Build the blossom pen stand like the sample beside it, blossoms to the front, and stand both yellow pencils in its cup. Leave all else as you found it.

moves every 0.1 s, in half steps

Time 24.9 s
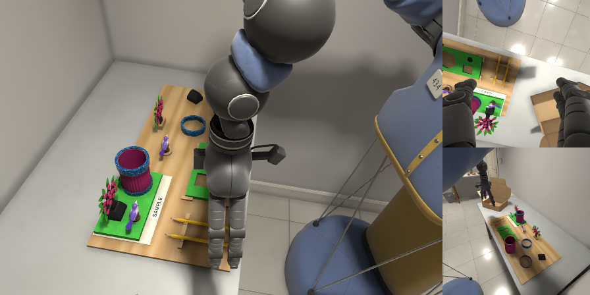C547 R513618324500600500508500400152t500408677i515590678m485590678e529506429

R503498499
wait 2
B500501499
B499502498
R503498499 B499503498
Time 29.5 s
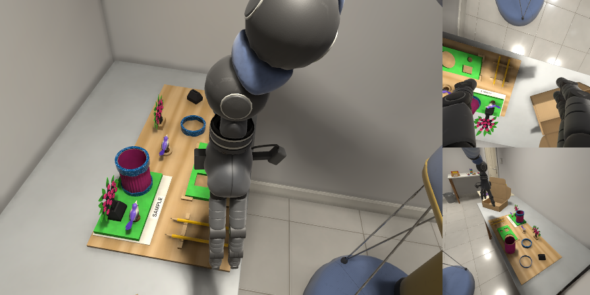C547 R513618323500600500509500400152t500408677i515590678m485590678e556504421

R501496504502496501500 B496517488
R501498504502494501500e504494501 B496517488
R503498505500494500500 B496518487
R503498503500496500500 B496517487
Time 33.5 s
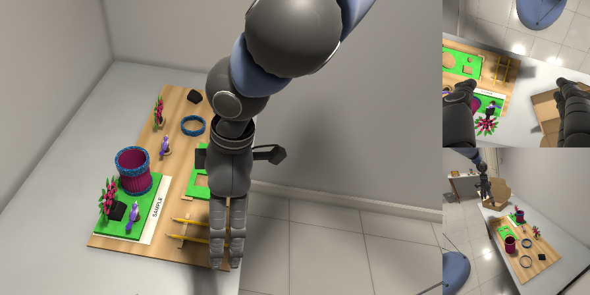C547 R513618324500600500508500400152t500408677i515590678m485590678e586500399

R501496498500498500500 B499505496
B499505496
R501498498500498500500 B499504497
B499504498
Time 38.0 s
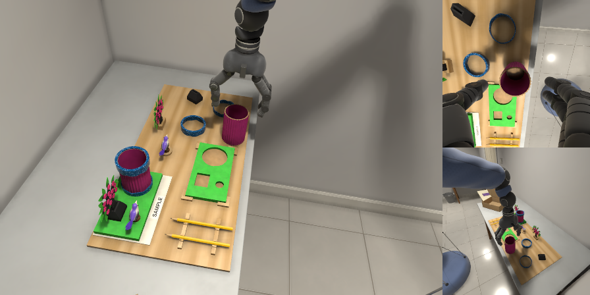C547 R525639426500600500599500487112t500432677i515566678m485566678e627518448

R499508497t500508500i500495500m500495500
R497520497
R497530497501502498500t500505500i500495500m500495500
R499532497i500495500m500495500
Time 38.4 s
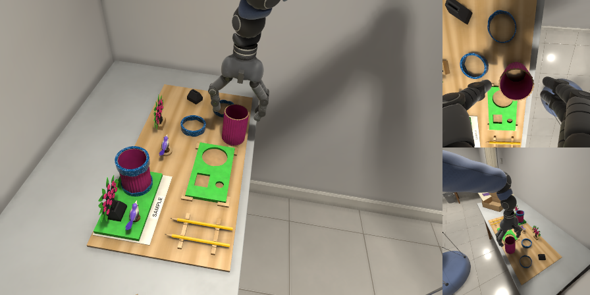C547 R524644426501600500599499486100t500439677i515561678m485561678e625521448

R501530498i500495500m500495500
R501526498t500501500i500495500m500495500
R503524499t500503500i500495500m500495500
R501518498t500504500i500495500m500495500
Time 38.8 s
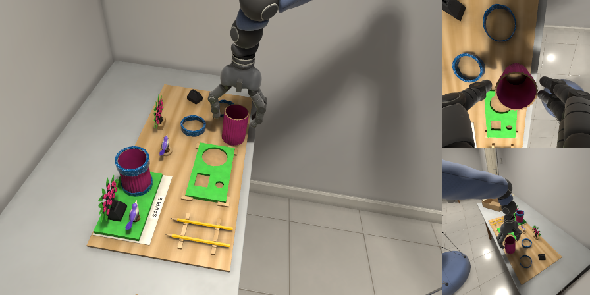C547 R524650426501600500599499486092t500440677i515555678m485555678e623525448

R501508498i500495500m500495500
R501500496t500503500i500495500m500495500
Rt500503500i500495500m500495500
Rt500504500i500495500m500495500
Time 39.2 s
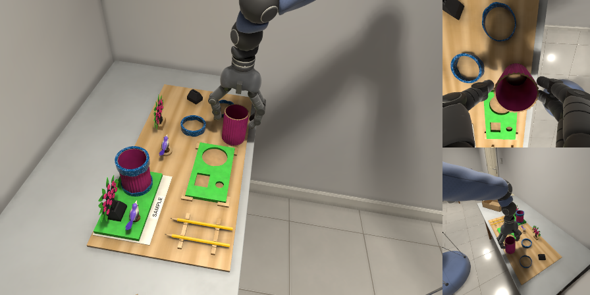C547 R524651426501600500599499486083t500444677i515549678m485549678e623525449

Rt500505500i500495500m500495500
Rt500505500i500495500m500495500
Rt500505500i500495500m500495500
Rt500505500i500495500m500495500
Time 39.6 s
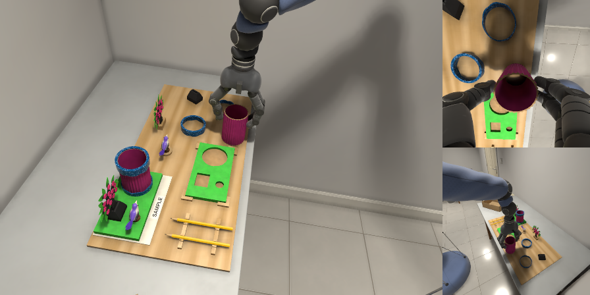C547 R524651426501600500599499486071t500450677i515544678m485544678e623525449

Rt500505500i500495500m500495500
R501494498t500499500i500499500m500499500
R501478498t500503500i500498500m500498500
R497460495t500506499i500497499m500497499
R490444480e496474486
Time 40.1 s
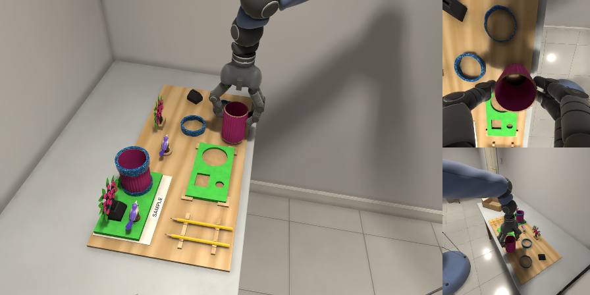C547 R523647426500600500599500486068t500451677i515542678m485542678e624524448

R479442460t500506499i500496499m500496499e481470475
R461468431e453486464
R447502410m500496500e430506457
R446518412i500496500
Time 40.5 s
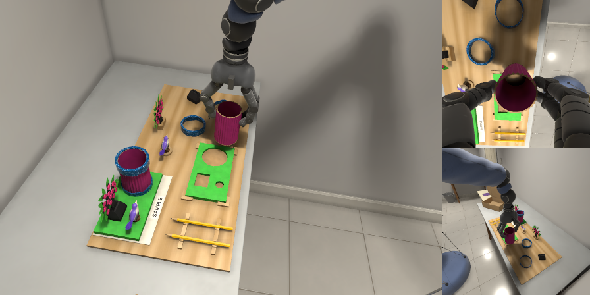C547 R516641413501600500599499486067t500453676i515542678m485542678e615520441

R456514427
R477516455
R492514479
R498512493
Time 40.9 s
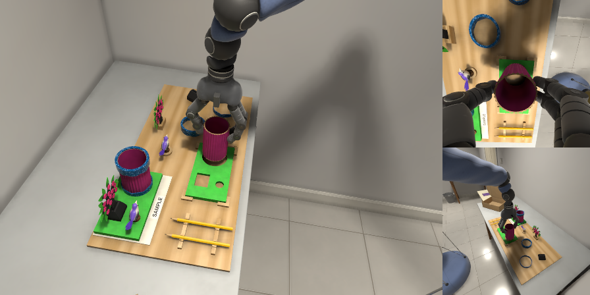C547 R510645403501600500599499486066t500453676i515542678m485541678e607522436

R499506496
hold
hold
hold
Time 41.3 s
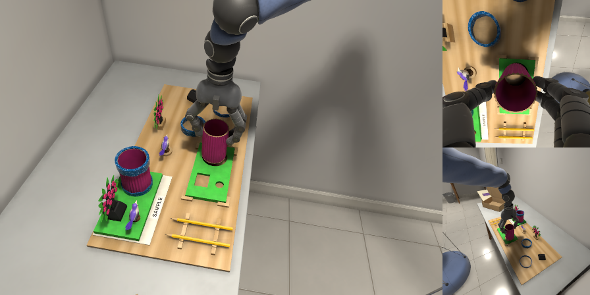C547 R509646402501600500599499486066t500453676i515541678m485541678e606523436

hold
hold
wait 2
R503500497
R506502495
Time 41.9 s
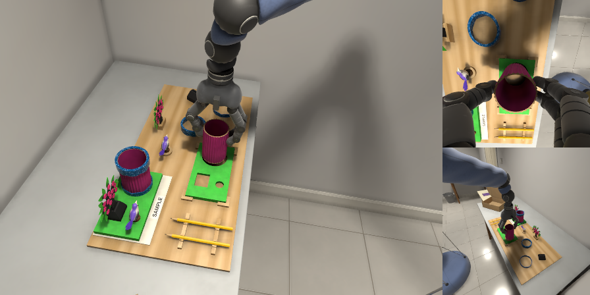C547 R509647402501600500599499486066t500453676i515541678m485541678e607523436

R505504497
R503502497
R501502496
R501502498
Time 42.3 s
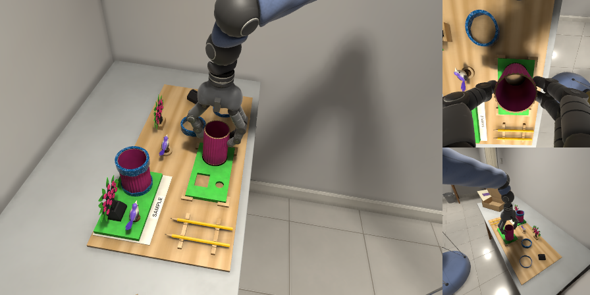C547 R510648402501600500599499486066t500453676i515541678m485541678e607524437

R501504498
R501504498
R501502496
R501502496
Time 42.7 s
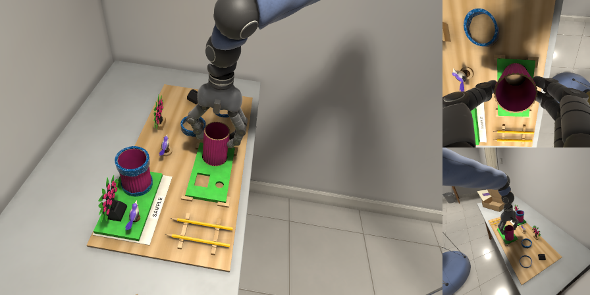C547 R510649402501600500599499486066t500453676i515541678m485541678e606525437

R501502498
R501504498
hold
hold
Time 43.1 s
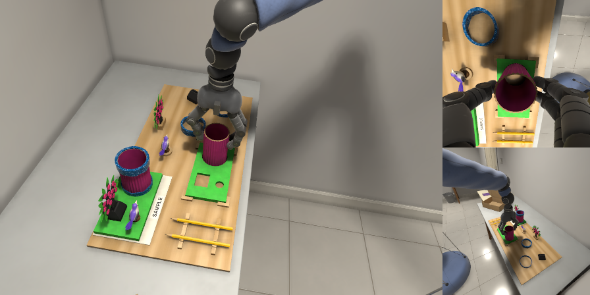C547 R510650402501600500599499486066t500453676i515541678m485541678e606525437

hold
R501496498t500502500i500498500m500498500
Rt500499500i500499500m500499500
R501494496t500498500i500502500m500502500
R501490496t500497500i500503500m500503500
R501476498t500497500i500504500m500505500
R500458500t500493500i500510500m500510500
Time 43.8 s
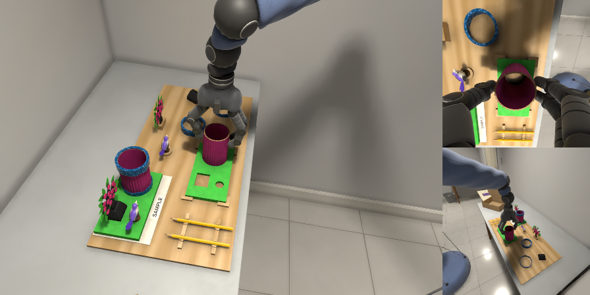C547 R510648402501600500599499486072t500449676i515544678m485544678e607524437

R503432505t500486500i500517500m500517500e511464491
R505422518t500485500i500519500m500519500
R508458555t500490500m500513500
R511508592
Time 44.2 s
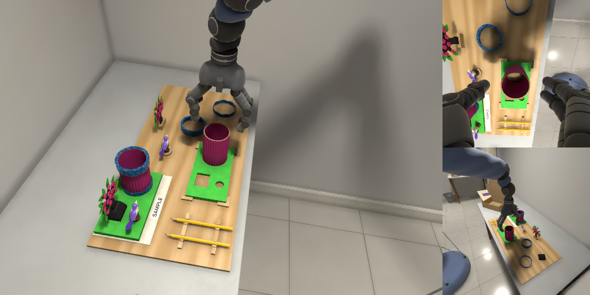C547 R511636408500600500599500486107t500434677i515564678m485564678e612517437

R511536611
R511542611e519528527
R512542607
R515538605504498501500
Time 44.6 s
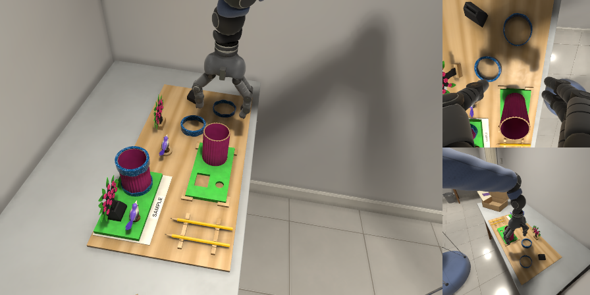C547 R513645432501600499599499486109t500433677i515565678m485565678e616523443

R515538605e518560537
R513538603
R514538593
R509528570
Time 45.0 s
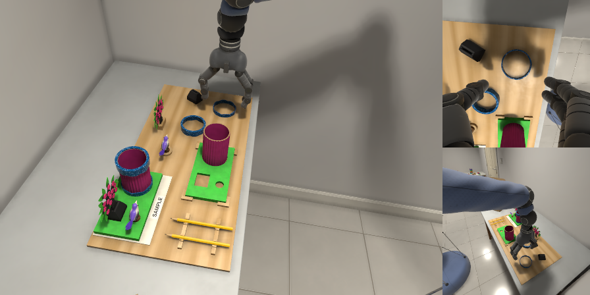C547 R515654455501600500599499487110t500433677i515565678m485565678e620533450

R506522540
R503518516
R501510504
R500504500
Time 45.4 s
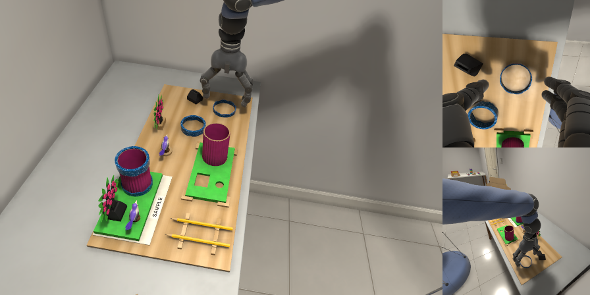C547 R516658461500600500599500487110t500433677i515565678m485565678e620536451

hold
hold
hold
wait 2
R501508498t500509500i500495500m500496500
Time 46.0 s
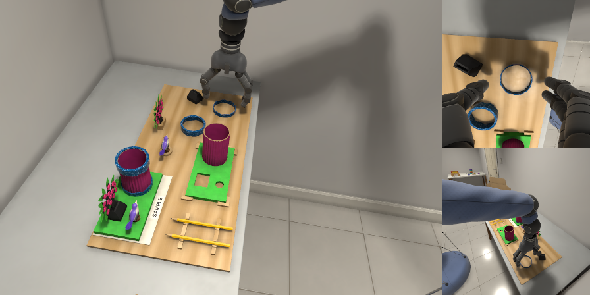C547 R516659461500600501599500487110t500433677i515565678m485565678e620536451

R499520497497500501500e494534506
R499530497t500506500i500495500m500496500e494550511
R501530498t500501500i500495500m500496500e493544508
R501524496t500499500i500495500m500495500
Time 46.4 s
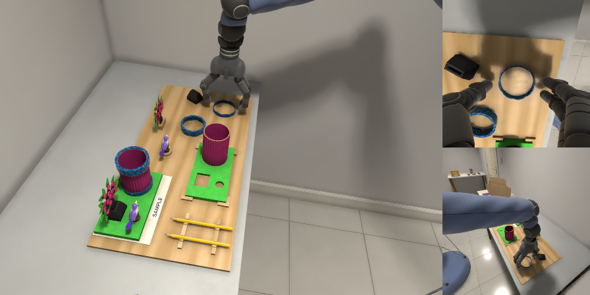C547 R516665461500600499599500487097t500441677i515560678m485561678e620543453

R501518496t500501500i500495500m500495500
R501508496t500502500i500495500m500495500
Rt500503500i500495500m500495500
Rt500503500i500495500m500495500
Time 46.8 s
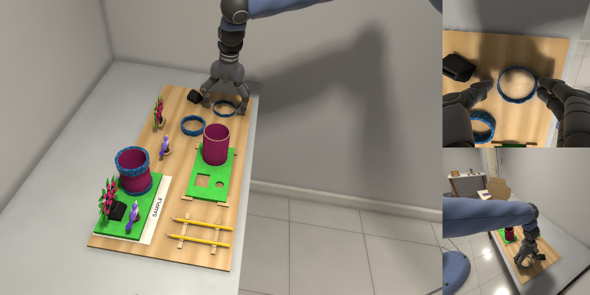C547 R516668461500600499599500487089t500442677i515553678m485555678e620544453

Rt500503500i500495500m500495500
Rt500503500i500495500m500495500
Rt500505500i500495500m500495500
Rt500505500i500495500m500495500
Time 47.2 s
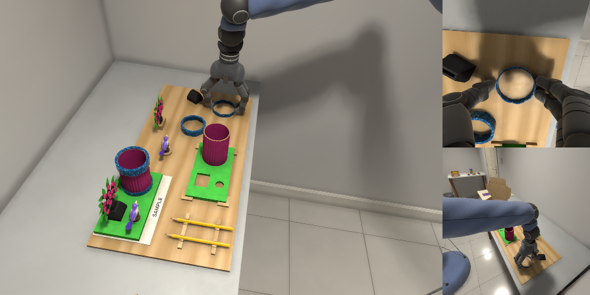C547 R516668461500600499599500487079t500446677i515548678m485549678e620544453

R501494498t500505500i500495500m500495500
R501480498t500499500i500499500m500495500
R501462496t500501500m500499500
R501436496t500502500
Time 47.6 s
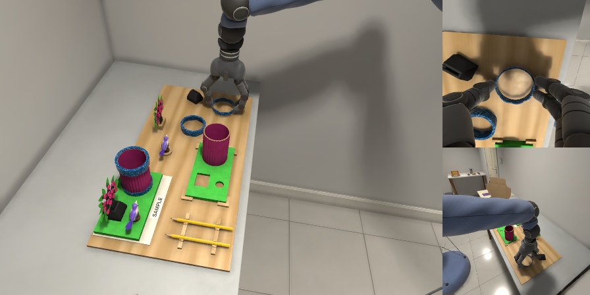C547 R516664461500600499599500487076t500447677i515546678m485545678e620543453

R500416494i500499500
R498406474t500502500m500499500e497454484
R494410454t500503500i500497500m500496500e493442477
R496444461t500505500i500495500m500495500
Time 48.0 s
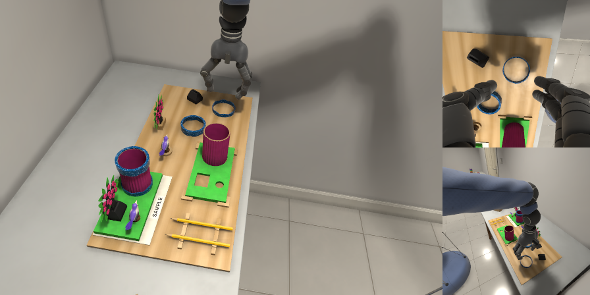C547 R515646456499600499599501487072t500450677i515545678m485544678e622531450

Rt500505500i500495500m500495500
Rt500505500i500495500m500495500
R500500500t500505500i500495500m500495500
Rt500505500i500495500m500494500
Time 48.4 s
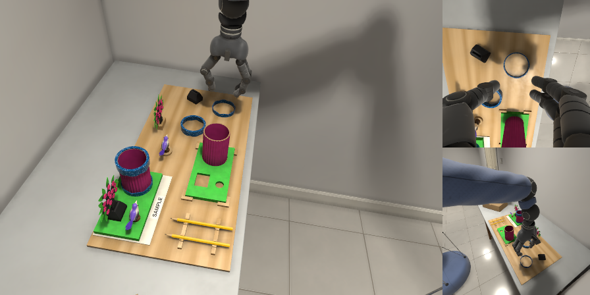C547 R515644454500600499599500487059t500456677i515539678m485538678e622530450

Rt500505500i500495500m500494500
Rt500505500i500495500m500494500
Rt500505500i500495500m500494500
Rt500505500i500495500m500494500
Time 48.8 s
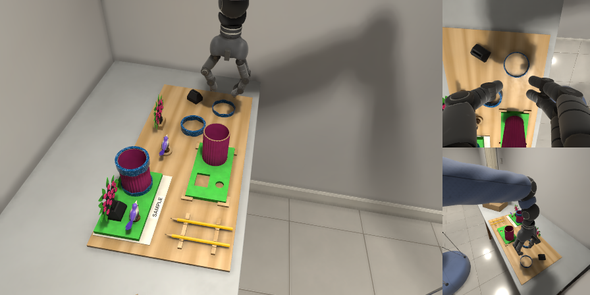C547 R515644454500600499599500487047t500462677i515533678m485531678e622530450

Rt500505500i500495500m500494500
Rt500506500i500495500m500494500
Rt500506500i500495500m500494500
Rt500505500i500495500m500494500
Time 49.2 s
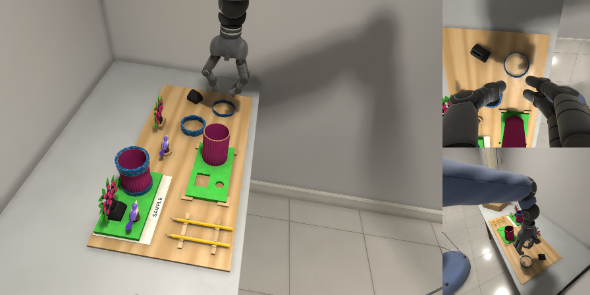C547 R515644454500600499599500487033t500469677i515527678m485524678e622530450

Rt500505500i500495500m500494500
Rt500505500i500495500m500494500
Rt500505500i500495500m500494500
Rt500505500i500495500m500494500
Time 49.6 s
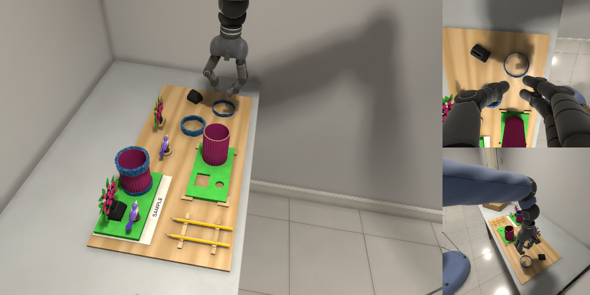C547 R515644454500600499599500487020t500476677i515521678m485517679e622530450

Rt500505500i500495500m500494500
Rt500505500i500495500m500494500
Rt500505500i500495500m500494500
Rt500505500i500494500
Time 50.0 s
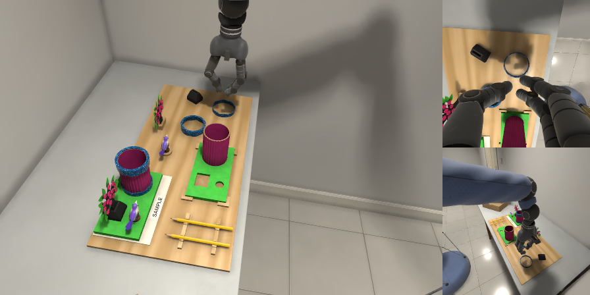C547 R515644454500600499599500487008t500482677i515515678m485510679e622530450

Rt500505500i500494500
Rt500498500i500504500m500509500
R503498499t500488500i500514500m500518500
Rt500480500i500520500m500518499
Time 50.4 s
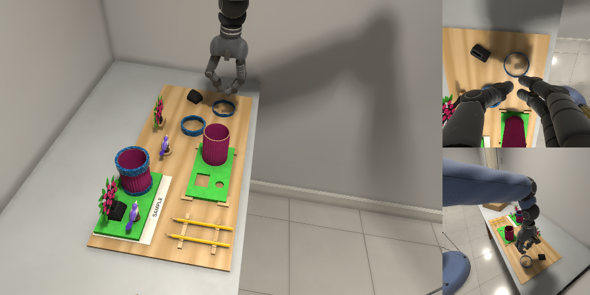C547 R515644454500600499599500487013t500481677i515516678m485516679e622530450

Rt500476500i500522500m500521500
Rt500474500i500525500m500525500
Rt500474500i500529500m500529501
Rt500475500i500528500m500530500
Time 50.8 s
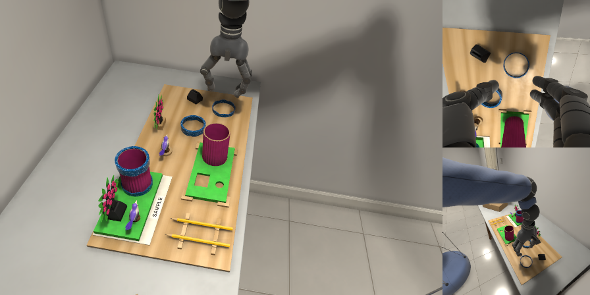C547 R515644454500600499599500487074t500449677i515547679m485545679e622530450

Rt500484499i500519499m500521499
hold
hold
Rt500499500
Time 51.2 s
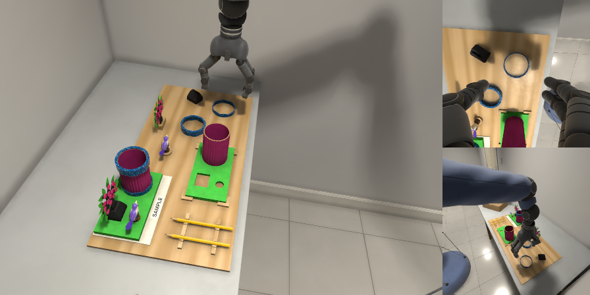C547 R515644454500600499599500487109t500433676i515565678m485565678e622530450

hold
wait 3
R501498498
R501500498
R500502500
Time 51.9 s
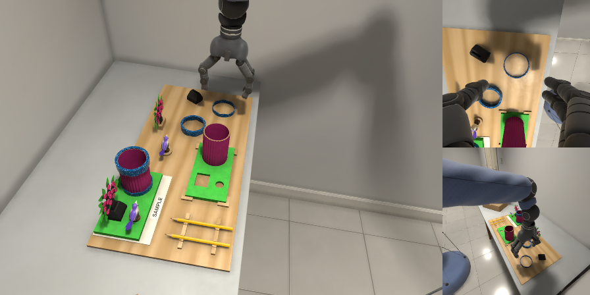C547 R515645454500600499599500487110t500433677i515565678m485566678e622530450

R502502501
R502504501
R502504501
R502506501
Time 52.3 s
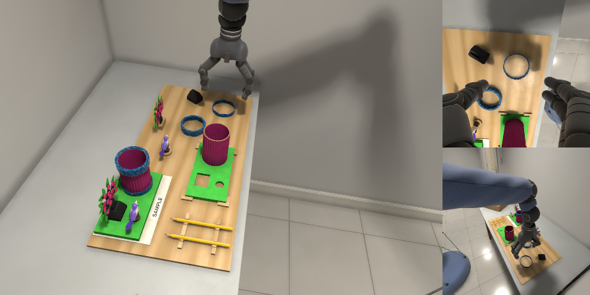C547 R515647455500600499599500487110t500433677i515565678m485566678e622531450

R501506503
R501508503
R501508503
R501508503
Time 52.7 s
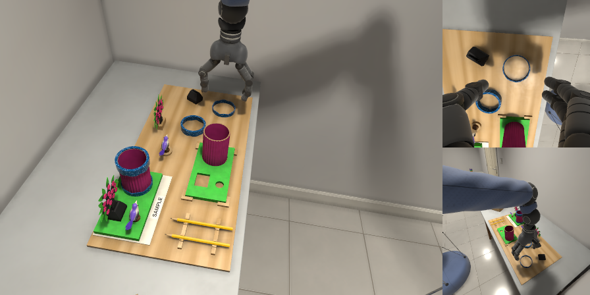C547 R515649456500600499599500487110t500433677i515565678m485566678e621532450

R501508503
R501510503
R501510503
R501510503
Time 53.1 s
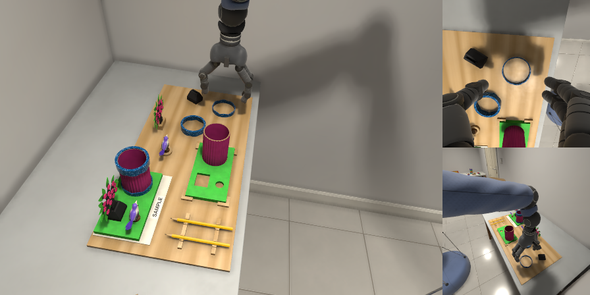C547 R515652458500600499599500487110t500433677i515565678m485566678e621534451

R501510503
R503508505502500501500
R503508505
R501508503
